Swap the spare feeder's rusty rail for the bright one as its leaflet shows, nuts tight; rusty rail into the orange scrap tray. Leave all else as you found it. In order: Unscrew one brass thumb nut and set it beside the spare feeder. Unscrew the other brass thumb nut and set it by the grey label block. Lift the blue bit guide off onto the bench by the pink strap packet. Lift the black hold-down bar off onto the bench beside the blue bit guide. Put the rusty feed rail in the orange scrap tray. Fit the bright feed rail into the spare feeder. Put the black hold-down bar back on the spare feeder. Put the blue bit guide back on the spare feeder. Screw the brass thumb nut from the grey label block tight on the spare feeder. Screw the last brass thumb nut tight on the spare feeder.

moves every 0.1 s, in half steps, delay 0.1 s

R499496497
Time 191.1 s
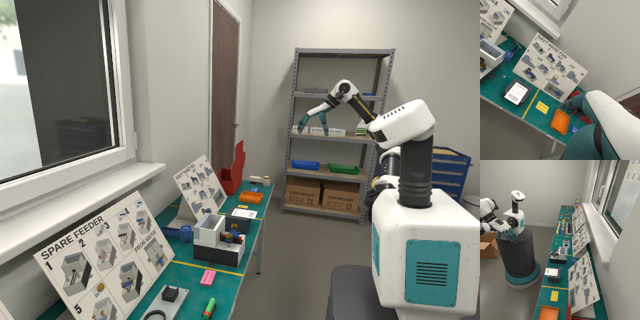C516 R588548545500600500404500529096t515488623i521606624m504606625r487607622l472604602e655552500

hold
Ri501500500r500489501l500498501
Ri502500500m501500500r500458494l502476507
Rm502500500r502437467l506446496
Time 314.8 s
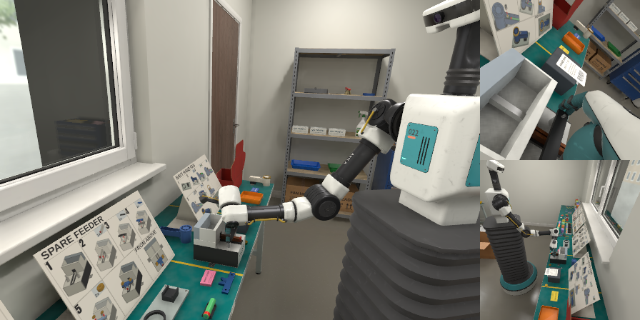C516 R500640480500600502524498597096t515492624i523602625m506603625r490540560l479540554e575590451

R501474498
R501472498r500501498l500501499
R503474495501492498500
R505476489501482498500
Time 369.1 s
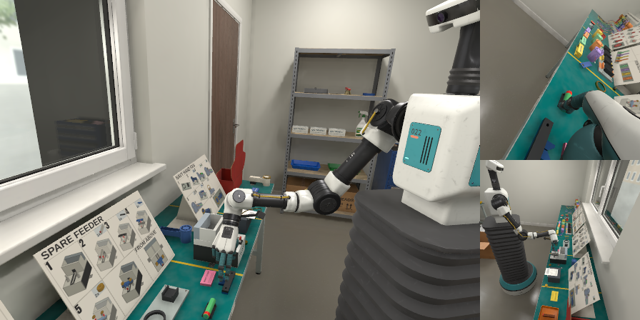C516 R499651442500600497476497403096t515488623i524604625m506606626r490540566l479540559e581591463

R501524498
R501518498
R501512498
R501508498
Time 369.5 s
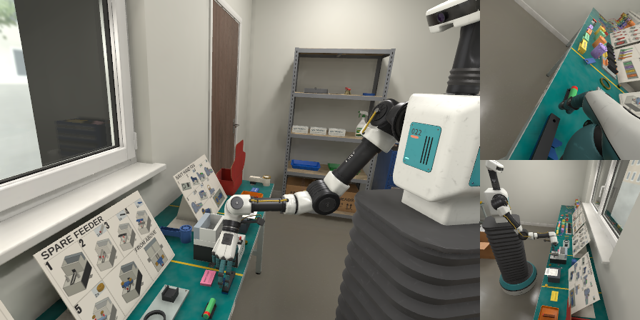C516 R499657442499600497476497403096t515488623i524604625m506606626r490540566l479540559e579591462

R501502498
R504500498
hold
hold
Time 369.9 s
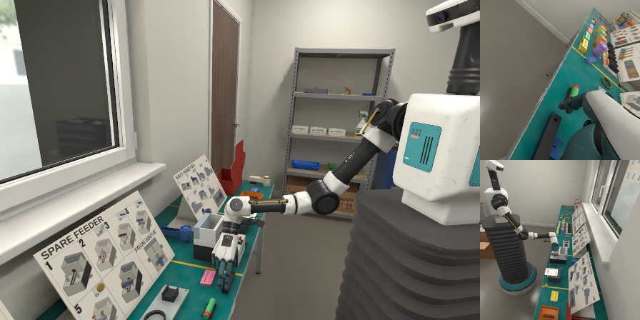C516 R499658441499600497476497403096t515488623i524604625m506606626r490540566l479540559e579591462

hold
hold
R503496499
R504496500
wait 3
R501504498
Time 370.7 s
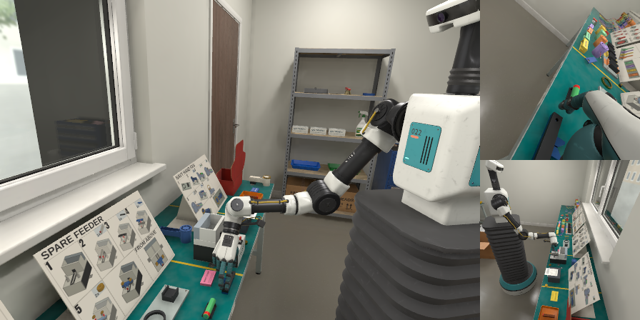C516 R500658442499600498476497403096t515488623i524604625m506606626r490540566l479540559e579591462

R501514498
R502516497
R501512498
R503508499
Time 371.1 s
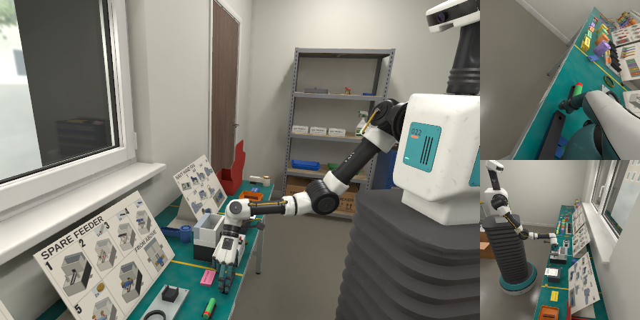C516 R500661441499600497476497403096t515488623i524604625m506606626r490540566l479540559e578590461

R503506499
hold
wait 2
Rt500505501i500496500m500495499
Ri500496500
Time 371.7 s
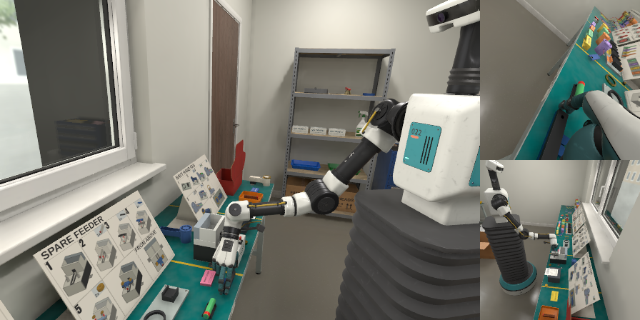C516 R500663442499600497476497403096t515488623i524604625m506606626r490540566l479540559e578590461

Rt500504501i500501500m500495500
Rt500506501m500499500
Rt501512503i499500500m500497501r500500499l500500499
Rt500516504i499495502m500493501r500500497l500500497
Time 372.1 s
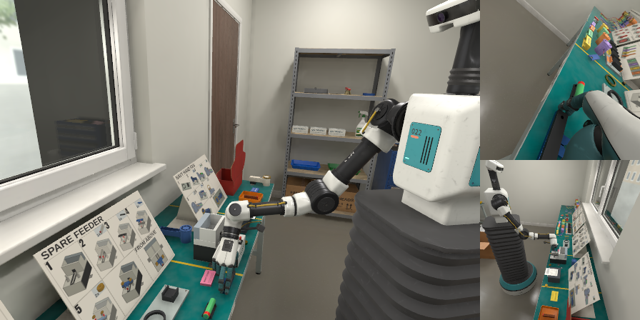C516 R500663442499600497476497403096t515489623i524603625m506602625r490540566l479540559e578590461

Rt500518503i500492502m500490501l501500497
Rr500500497
R501490498i500492502r500500497l501501498
R501478498l500500498
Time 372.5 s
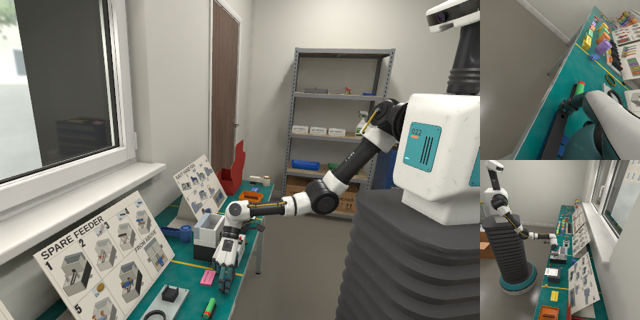C516 R500663442499600498476497403096t515492624i524602625m506602625r490540563l479540557e578590461

R505460499501512498500r500500497l500500498
R512446496501534498500l500500498
R518436494502550501500t500516503r500501497l500501498
R521428492500566500500
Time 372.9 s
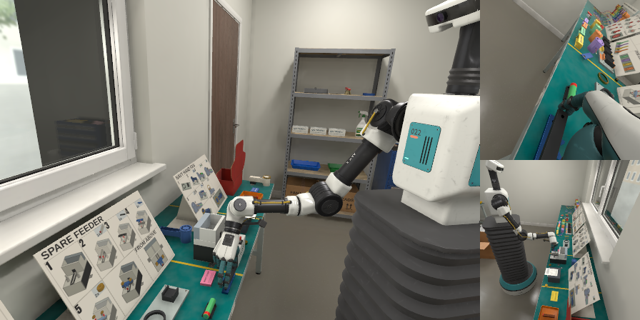C516 R500656441500600498465498406096t515492624i524602625m506602625r490540559l479540554e584593463

R523422493500578500500l500501498
R523422497500588500500r499501499
R518428504499594502500
R510446518500596500500
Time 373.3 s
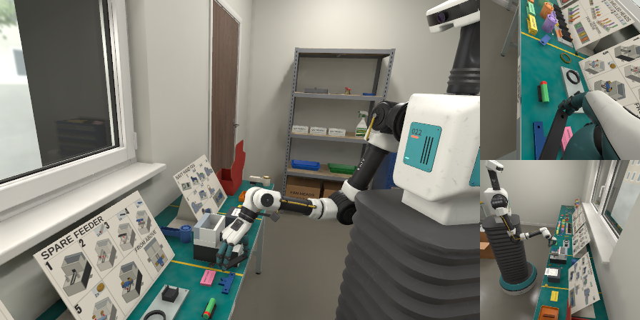C516 R504642441499600499427498432096t515491624i524602625m506602625r490541557l478541552e602600460

R504464533502596501500r500501499
R497480547503596499500
R492492556503596499500
R488496558502598501500
